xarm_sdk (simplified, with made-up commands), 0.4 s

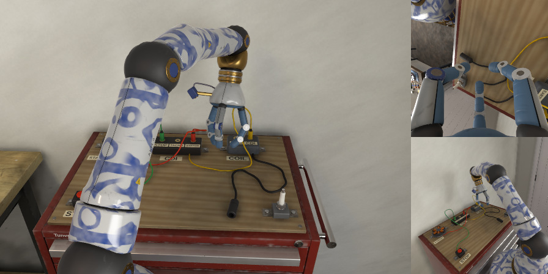R 470 -197 138, -42 9 -90, 85 -30 -43, 39, tips 0 -28 146, 24 14 147, -24 14 146. Base. Camera -283 -184 620, 85 4 -53, 4 -100 0
arm.set_servo_cartesian([469.8, -196.6, 137.7, -154.4, 2.6, 71.9])
arm.set_gripper_position(236)
arm.move_thumb(0.0, -27.7, 146.4)
arm.move_index(24.1, 14.1, 146.6)
arm.move_middle(-23.9, 13.7, 146.0)
base.move(0.0, 0.0, 0.0)

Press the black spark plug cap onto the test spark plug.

arm.set_servo_cartesian([412.2, -228.9, 93.0, -139.9, 0.6, 76.8])
arm.set_gripper_position(234)
arm.move_thumb(0.0, -27.5, 146.1)
arm.move_index(23.7, 14.3, 146.7)
arm.move_middle(-24.0, 13.7, 146.0)
base.move(-0.1, 0.0, 0.0)
